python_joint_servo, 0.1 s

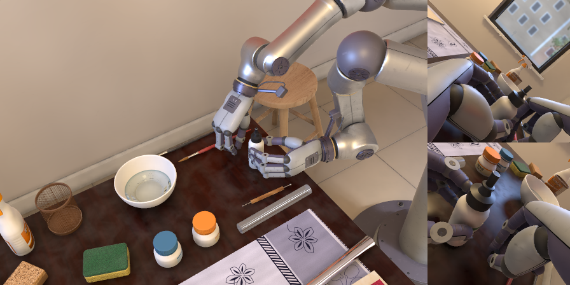R joints -30 76 51 -4 30 -23, 645 158 25, 0 0 -100, 61 79 -1, 4, tips 17 40 137, 23 61 138, 5 59 137, -11 28 71. L joints -9 69 123 27 -106 70, 581 200 71, 94 -32 -8, -33 -94 -8, 30, tips 16 -28 136, 25 -75 137, 6 -74 138, -14 -73 134. Camera 531 990 901, 14 -69 -71, -99 -12 -7
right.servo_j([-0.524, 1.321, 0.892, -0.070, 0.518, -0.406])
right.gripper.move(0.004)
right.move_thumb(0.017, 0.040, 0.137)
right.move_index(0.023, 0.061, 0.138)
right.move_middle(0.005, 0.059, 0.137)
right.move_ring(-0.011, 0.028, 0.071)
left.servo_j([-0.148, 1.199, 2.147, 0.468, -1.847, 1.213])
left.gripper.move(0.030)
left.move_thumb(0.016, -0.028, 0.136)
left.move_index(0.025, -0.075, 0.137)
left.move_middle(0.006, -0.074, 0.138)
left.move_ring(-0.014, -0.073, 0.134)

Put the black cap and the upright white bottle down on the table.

right.servo_j([-0.523, 1.322, 0.893, -0.070, 0.514, -0.407])
right.gripper.move(0.000)
right.move_thumb(0.016, 0.050, 0.133)
right.move_index(0.023, 0.055, 0.136)
right.move_middle(0.005, 0.056, 0.136)
left.servo_j([-0.147, 1.202, 2.146, 0.466, -1.848, 1.214])
left.gripper.move(0.016)
left.move_thumb(0.018, -0.058, 0.125)
left.move_index(0.026, -0.062, 0.134)
left.move_middle(0.005, -0.061, 0.132)
left.move_ring(-0.016, -0.069, 0.133)
